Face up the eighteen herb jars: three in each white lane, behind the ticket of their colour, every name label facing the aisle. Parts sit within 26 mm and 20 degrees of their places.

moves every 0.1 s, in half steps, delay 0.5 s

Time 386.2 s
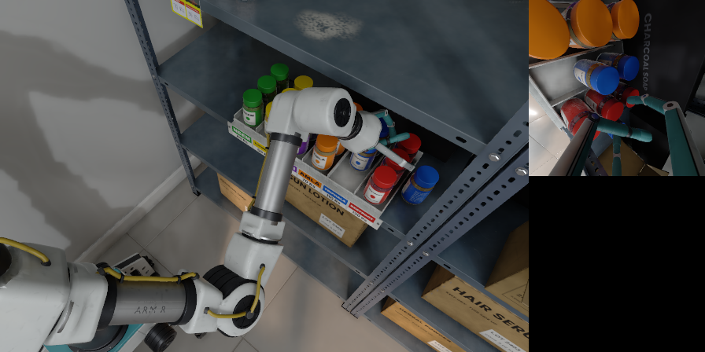C559 R577666366565573523575434499082t500554654i525514700m448530699e486659284

hold
hold
hold
R501516501499500499500
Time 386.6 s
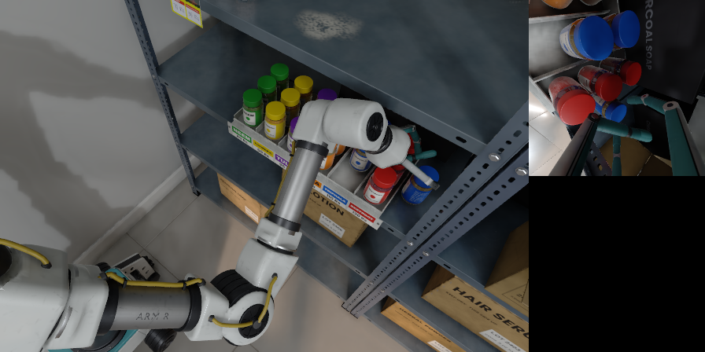C559 R587667358564574519576435495082t500554654i525514700m448530699e489656282

R507532501
R509538503
R506528503500502500500
hold
R499504501
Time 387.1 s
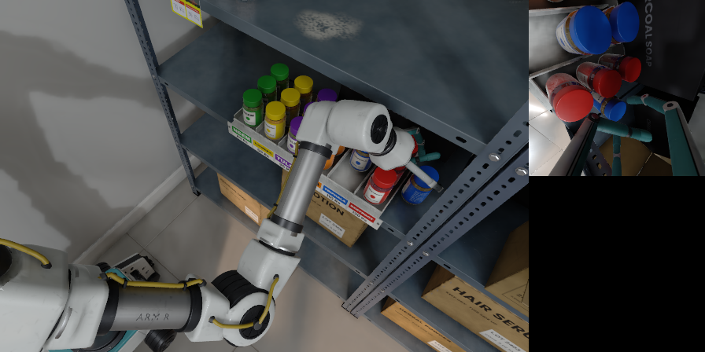C559 R587667358564574519576435495082t500554654i525514700m448530699e489656281

hold
hold
hold
hold
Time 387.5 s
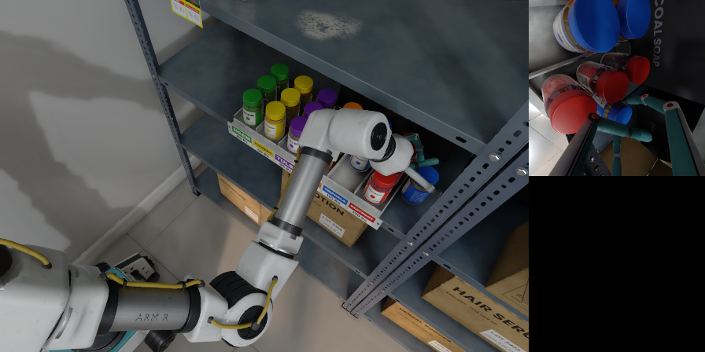C559 R589673358565574518576435495082t500554654i525514700m448530699e488657282

hold
Ri494497500m511494500
hold
Ri494497500m511494500
Ri494496500m509495500
Ri494497500m508495500
Ri493497500m509495500
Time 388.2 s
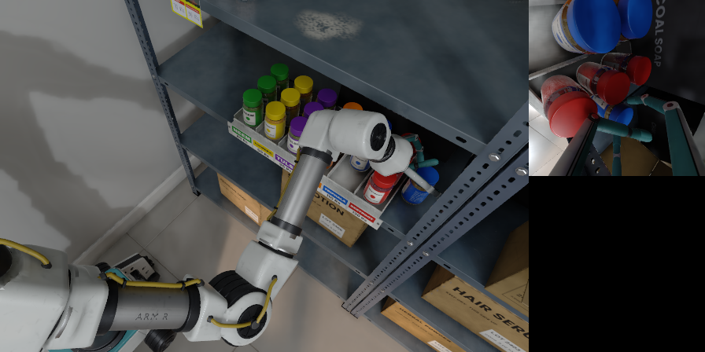C559 R589674358565574518576435495080t500554654i524514700m450529699e488657282

Ri492497499m510495499
Ri490497498m511495499
Ri488497497m512496499
Ri487499496
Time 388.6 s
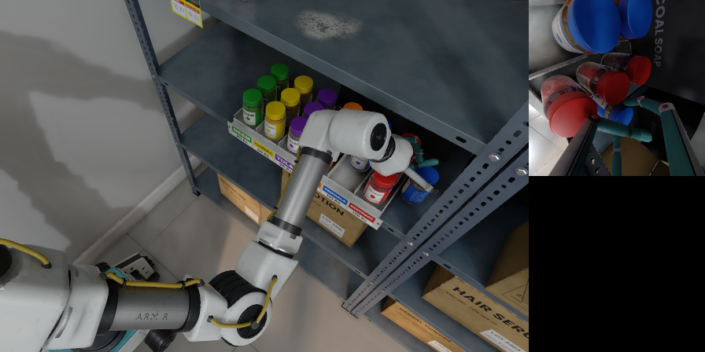C559 R589673358565574518576435495067t500554654i518509700m460522699e488657282

Ri486500496m513497498
Ri485501496
hold
R497496500
R499486499
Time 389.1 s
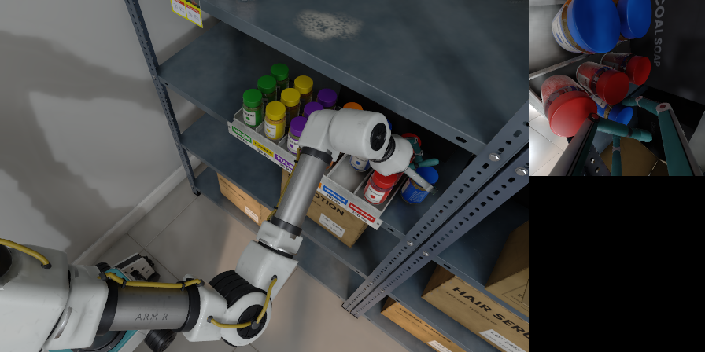C559 R589673358565574518576435495065t500554654i517508700m461522700e488657282

R499478499
R499476499
hold
hold
hold
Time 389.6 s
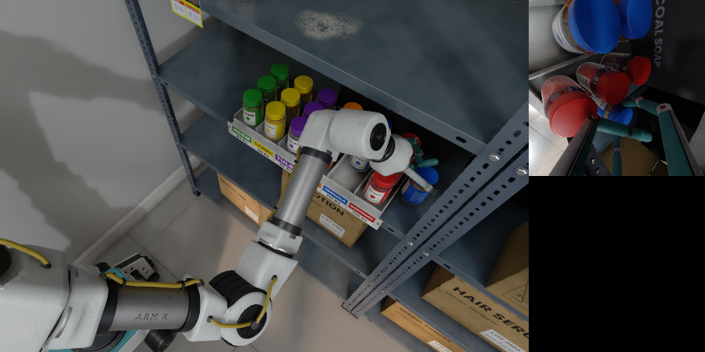C559 R589673358565574518576435495065t500554654i515509700m460523700e488657282

hold
hold
hold
R494494500
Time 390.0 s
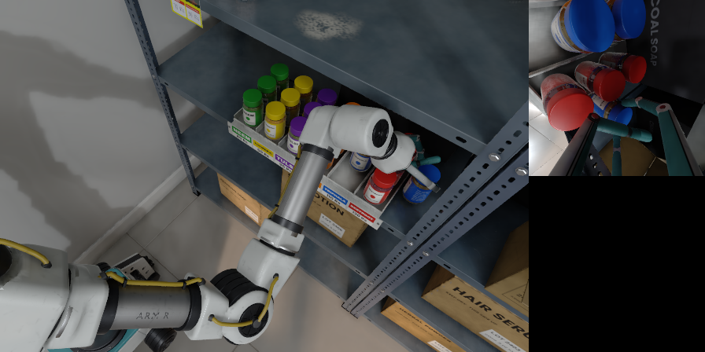C559 R589671358564574518576435495065t500554654i515508700m460523700e489656282

hold
hold
R497494500
hold
